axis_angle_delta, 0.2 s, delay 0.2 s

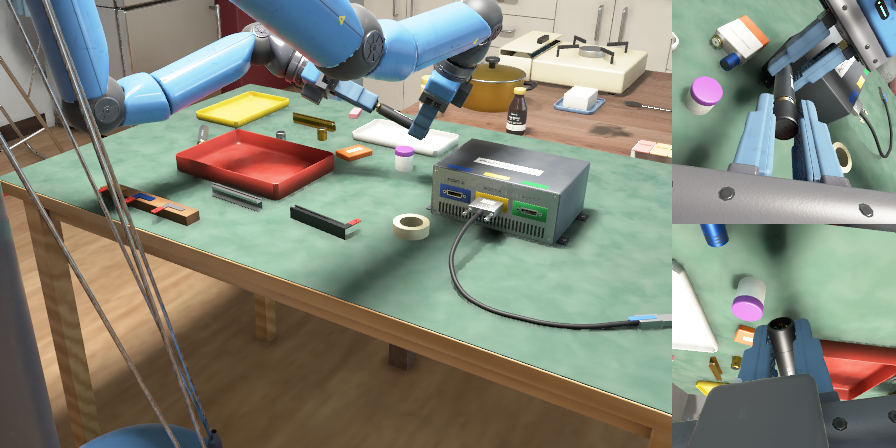R 635 35 105, -13 42 -90, -79 -59 -16, 19. L 574 106 144, 60 -69 -41, -51 -72 46, 19. Base. Camera -174 -927 541, 49 75 -45, 84 -55 0

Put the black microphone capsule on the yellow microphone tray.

right position: -2.5 -0.5 -2.4; rotation: -0.39 -0.33 0.86 19.4; gripper: 0.0
left position: -2.3 6.3 0.8; rotation: 0.73 0.69 0.03 5.5; gripper: 0.0
base: 0.0 0.0 0.0
